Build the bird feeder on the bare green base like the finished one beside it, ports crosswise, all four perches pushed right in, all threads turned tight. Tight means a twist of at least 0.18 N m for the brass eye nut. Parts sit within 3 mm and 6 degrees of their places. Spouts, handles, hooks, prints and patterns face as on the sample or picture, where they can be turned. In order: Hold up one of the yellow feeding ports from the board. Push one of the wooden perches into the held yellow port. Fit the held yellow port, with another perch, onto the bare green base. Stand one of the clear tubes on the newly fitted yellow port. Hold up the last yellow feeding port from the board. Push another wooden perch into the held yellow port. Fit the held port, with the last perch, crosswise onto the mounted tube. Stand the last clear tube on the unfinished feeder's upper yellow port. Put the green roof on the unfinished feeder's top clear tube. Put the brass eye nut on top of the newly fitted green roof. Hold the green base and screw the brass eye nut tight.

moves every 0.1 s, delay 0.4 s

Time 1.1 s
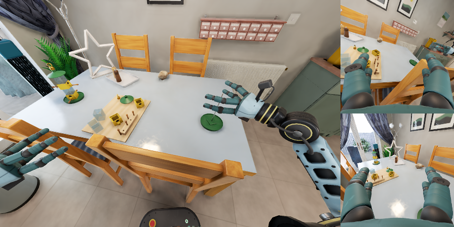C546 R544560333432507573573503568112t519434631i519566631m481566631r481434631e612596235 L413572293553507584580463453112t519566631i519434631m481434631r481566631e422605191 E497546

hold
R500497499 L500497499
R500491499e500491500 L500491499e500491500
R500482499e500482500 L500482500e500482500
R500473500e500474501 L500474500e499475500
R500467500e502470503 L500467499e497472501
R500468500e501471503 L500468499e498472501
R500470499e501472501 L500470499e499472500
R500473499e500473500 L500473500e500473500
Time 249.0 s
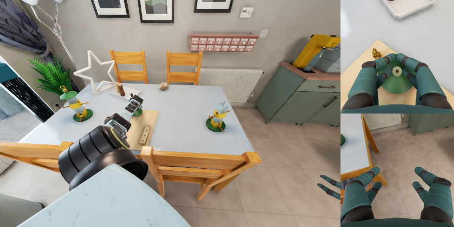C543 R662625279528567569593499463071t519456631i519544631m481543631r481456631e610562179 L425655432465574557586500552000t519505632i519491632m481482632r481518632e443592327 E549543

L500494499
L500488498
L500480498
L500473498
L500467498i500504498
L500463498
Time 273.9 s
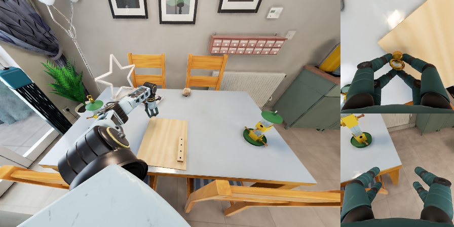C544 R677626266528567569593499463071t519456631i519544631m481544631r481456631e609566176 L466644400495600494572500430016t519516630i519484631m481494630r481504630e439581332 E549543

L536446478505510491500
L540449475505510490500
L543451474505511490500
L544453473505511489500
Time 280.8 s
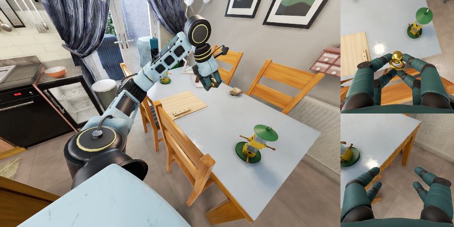C543 R677626266528567569593500463071t519456631i519544631m481544631r481456631e609567176 L544561359543589512528500404016t519516630i519484631m481494630r481504630e462561344 E549543

B516437547
B515439546
B515441544
B515442543
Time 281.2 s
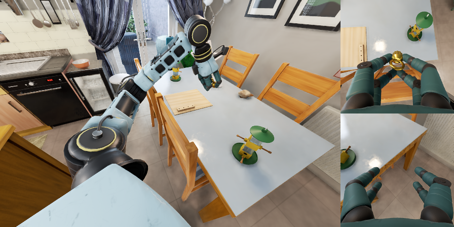C543 R677626266528567569593500463071t519456631i519544631m481544631r481456631e612567177 L544561359543589513528500404016t519516630i519484631m481494630r481504630e462561341 E549543

B514444541
B513447540
B513450537
B512453535
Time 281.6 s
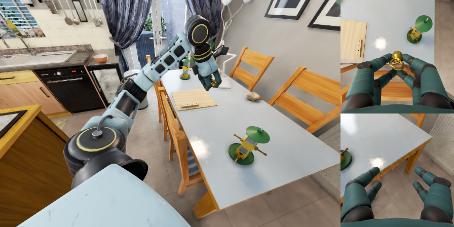C543 R677626266528567569593500463071t519456631i519544631m481544631r481456631e612567176 L544561359543589513528500404016t519516630i519484631m481494630r481504630e462561341 E549543

B511456533
B510459531
B509461529
B508464527
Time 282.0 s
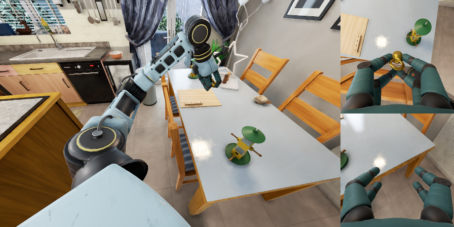C543 R677626266528567569593500463071t519456631i519544631m481544631r481456631e611567176 L544561359543589513528500404016t519516630i519484631m481494630r481504630e462561342 E549543

B508468524
B507472521
B506475519
B505478516
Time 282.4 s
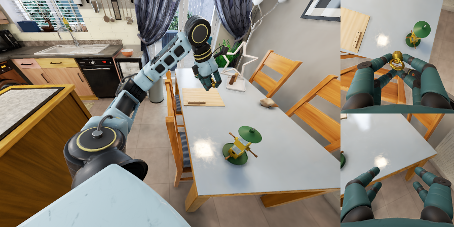C543 R677626266528567569593500463071t519456631i519544631m481544631r481456631e610567176 L544561359543589512528500404016t519516630i519484631m481494630r481504630e462561342 E549543

B504482513
B503486511
B502489508
B501493505
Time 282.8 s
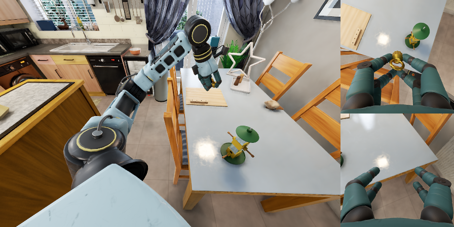C543 R676626266528567569593500463071t519456631i519544631m481544631r481456631e608567176 L544561359543589512528500404016t519516630i519484631m481494630r481504630e461561343 E549543

B501497503
hold
hold
hold
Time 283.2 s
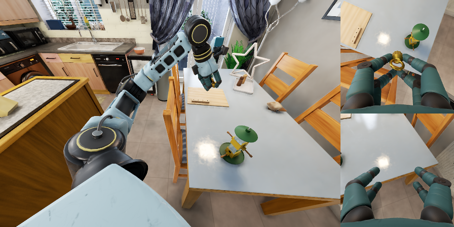C543 R677626266528567569593500463071t519456631i519544631m481544631r481456631e609567176 L544561359543589512528500404016t519516630i519484631m481494630r481504630e461561343 E549543

hold
hold
B502500500
B510500499
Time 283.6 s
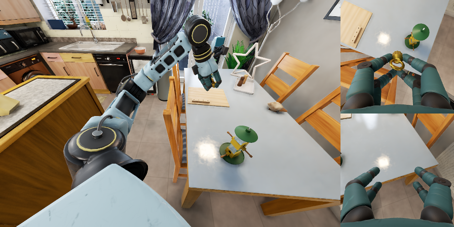C544 R677626266528567569593500463071t519456631i519544631m481544631r481456631e609567176 L544561359543589512528500404016t519516630i519484631m481494630r481504630e462561343 E549543

B522501497
B530501495
B529501495
B520500497
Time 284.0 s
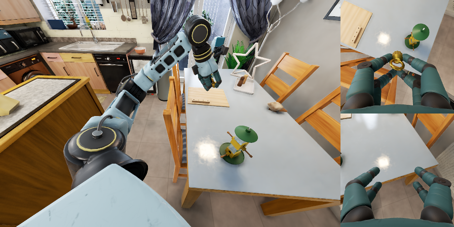C543 R677626266528567569593499463071t519456631i519544631m481544631r481456631e610567177 L544561359543589513528500404016t519516630i519484631m481494630r481504630e463561344 E549543

hold
hold
Lt500485494i500525487
hold
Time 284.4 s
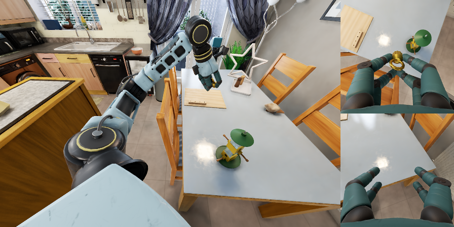C544 R676627266528568568593500463071t519456631i519544631m481544631r481456631e608567175 L544562359543590512528499404016t519516630i519484631m481494630r481504630e461561343 E549543

hold
hold
hold
hold
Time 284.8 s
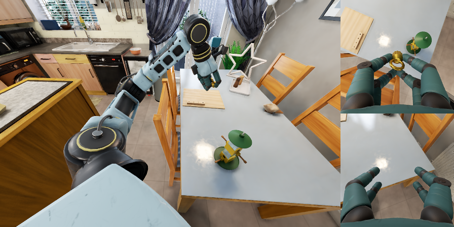C543 R677625266528567569593499463071t519456631i519544631m481544631r481456631e610567177 L544560359544589513528500404016t518516630i519484631m481494630r481504630e463561344 E549543

hold
hold
hold
hold
